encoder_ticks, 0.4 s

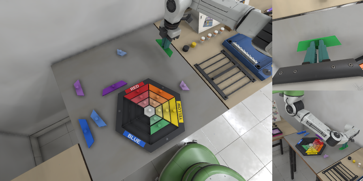R joints 83 62 -90 78 -117 84 101, 733 -314 64, 0 0 -100, -97 26 0, 12. Torso joints 530. Base. Head -45 66. Camera 484 153 607, 29 -29 -91, -71 -71 0
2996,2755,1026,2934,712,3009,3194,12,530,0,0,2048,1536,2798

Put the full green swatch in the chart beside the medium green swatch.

3096,2766,931,3181,708,3040,3138,0,530,0,0,2048,1536,2798
